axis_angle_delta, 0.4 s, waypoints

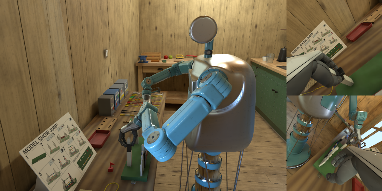R 370 -259 164, 0 0 -100, -4 100 0, 33, tips 15 23 124, 21 70 125, 4 71 125. L 429 94 150, 1 -1 -100, -100 -4 -1, 20, tips 15 -27 125, 21 -61 126, 4 -62 126. Base. Camera 208 1074 725, 14 -94 -30, -99 -14 -1

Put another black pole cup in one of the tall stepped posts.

right position: 0.0 0.0 0.0; thumb: 0.0 0.0 0.0; index: 0.0 0.0 0.0; middle: 0.0 0.0 0.0
left position: 0.0 -0.1 0.0; rotation: -0.81 0.59 0.02 0.5; gripper: 3.2; thumb: 0.0 0.6 0.0; index: 0.0 -1.1 0.0; middle: 0.0 -0.9 0.0
base: 0.0 0.0 0.0
